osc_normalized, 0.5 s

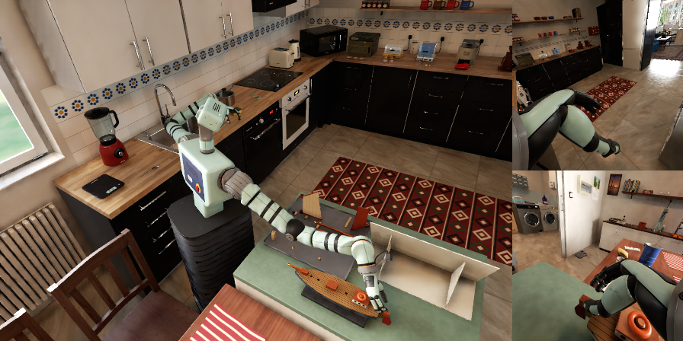R 212 -898 129, 26 -52 -81, -88 -48 3, 24, tips 13 21 104, 20 58 106, 5 57 105. L 403 401 299, 0 -57 -82, -100 0 0, 62, tips 13 -2 105, 20 -77 106, 5 -77 106. Base. Camera -430 -1172 1164, 42 69 -58, 82 -56 -7

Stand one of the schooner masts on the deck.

[0.120, 0.244, 0.163, 0.009, 0.097, 0.456, 0.39, 0.000, 0.000, 0.000, 0.000, 0.000, 0.000, 0.000, 0.000, 0.000, 0.000, 0.000, 0.000, 0.000, 0.000, 0.000, -0.55, 0.000, 0.000, 0.000, 0.000, 0.000, 0.000, 0.000, 0.000, 0.000, 0.000, 0.000, 0.000]
